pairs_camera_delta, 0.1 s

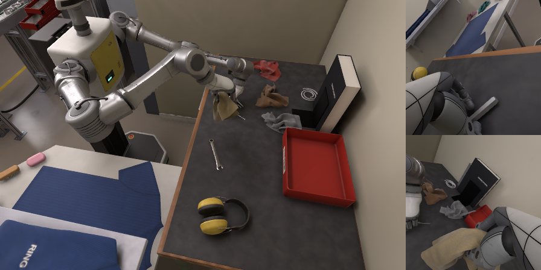R 70 -122 886, 1 62 78, 99 -13 9, 0, tips 19 50 132, 25 60 135, 6 58 134, -11 56 130. L 146 -128 1243, 14 71 69, 67 -58 45, 12, tips 16 -31 122, 18 -71 123, 7 -47 80, -11 -44 71. Base. Camera 1820, -1 -62 -78

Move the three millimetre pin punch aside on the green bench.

R: position x=+0 y=+0 z=+0 thumb thumb_x=+1 thumb_y=+14 thumb_z=-6 index index_x=-3 index_y=-11 index_z=-4 middle middle_x=+0 middle_y=-3 middle_z=-2 ring ring_x=+0 ring_y=+0 ring_z=+0 | L: position x=+0 y=+0 z=+1 rotation rx=+0.0 ry=+0.0 rz=+0.0 grip=-6 thumb thumb_x=+1 thumb_y=-5 thumb_z=+0 index index_x=+1 index_y=+4 index_z=+1 middle middle_x=+0 middle_y=+0 middle_z=+0 ring ring_x=+1 ring_y=+0 ring_z=+0
